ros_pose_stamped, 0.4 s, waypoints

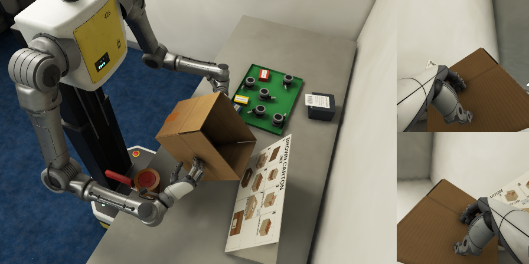R 471 -125 987, -19 97 -12, 84 22 49, 54, tips 13 14 134, 24 82 135, 6 87 134, -11 89 131. L 472 127 986, -19 -97 -11, -84 22 -50, 58, tips 12 -13 134, 25 -86 135, 6 -87 135, -11 -89 131. Base. Camera 749 -663 1992, -24 55 -80, 92 39 -1
right_pose: {position: {x: 0.4712, y: -0.1251, z: 0.9868}, orientation: {x: -0.313, y: -0.680, z: -0.539, w: 0.386}}
right_gripper: {position: 0.0538}
right_thumb: {thumb_x: 0.0127, thumb_y: 0.0145, thumb_z: 0.1339}
right_index: {index_x: 0.0242, index_y: 0.0816, index_z: 0.1351}
right_middle: {middle_x: 0.0062, middle_y: 0.0873, middle_z: 0.1345}
right_ring: {ring_x: -0.0111, ring_y: 0.0892, ring_z: 0.1315}
left_pose: {position: {x: 0.4723, y: 0.1274, z: 0.9859}, orientation: {x: 0.309, y: -0.680, z: 0.541, w: 0.388}}
left_gripper: {position: 0.0578}
left_thumb: {thumb_x: 0.0123, thumb_y: -0.0126, thumb_z: 0.1341}
left_index: {index_x: 0.0247, index_y: -0.0863, index_z: 0.1352}
left_middle: {middle_x: 0.0063, middle_y: -0.0871, middle_z: 0.1354}
left_ring: {ring_x: -0.0112, ring_y: -0.0894, ring_z: 0.1311}
base: {forward: 0.0000, left: 0.0000, turn_left: 0.000}

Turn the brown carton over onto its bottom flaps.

right_pose: {position: {x: 0.4677, y: -0.1236, z: 0.9856}, orientation: {x: -0.208, y: -0.772, z: -0.524, w: 0.294}}
right_gripper: {position: 0.0665}
right_thumb: {thumb_x: 0.0129, thumb_y: 0.0130, thumb_z: 0.1339}
right_index: {index_x: 0.0256, index_y: 0.0989, index_z: 0.1352}
right_middle: {middle_x: 0.0072, middle_y: 0.0933, middle_z: 0.1365}
right_ring: {ring_x: -0.0111, ring_y: 0.0890, ring_z: 0.1315}
left_pose: {position: {x: 0.4709, y: 0.1259, z: 0.9837}, orientation: {x: 0.197, y: -0.772, z: 0.524, w: 0.301}}
left_gripper: {position: 0.0634}
left_thumb: {thumb_x: 0.0121, thumb_y: -0.0129, thumb_z: 0.1341}
left_index: {index_x: 0.0246, index_y: -0.0945, index_z: 0.1364}
left_middle: {middle_x: 0.0074, middle_y: -0.0903, middle_z: 0.1366}
left_ring: {ring_x: -0.0112, ring_y: -0.0897, ring_z: 0.1311}
base: {forward: 0.0000, left: 0.0002, turn_left: 0.000}
